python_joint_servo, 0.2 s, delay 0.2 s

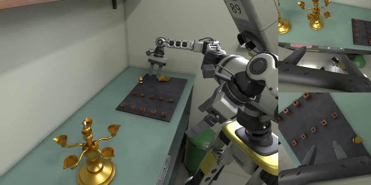R joints 99 130 -96 89 -78 84 -68, 143 -634 127, 30 15 -94, 45 -89 0, 51. L joints 115 46 -76 137 -80 74 -132, 313 47 327, 37 -44 -82, -76 -65 0, 110. Torso joints 415. Base. Camera 593 381 665, -27 -81 -52, -94 34 -3
right.servo_j([1.731, 2.270, -1.669, 1.556, -1.358, 1.468, -1.188])
right.gripper.move(0.051)
left.servo_j([2.001, 0.796, -1.319, 2.391, -1.402, 1.290, -2.299])
left.gripper.move(0.110)
torso.move(0.415)
base.move(0.000, 0.000, 0.000)

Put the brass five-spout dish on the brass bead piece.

right.servo_j([1.795, 2.277, -1.690, 1.139, -1.337, 1.500, -1.423])
left.servo_j([2.001, 0.795, -1.320, 2.391, -1.403, 1.290, -2.298])
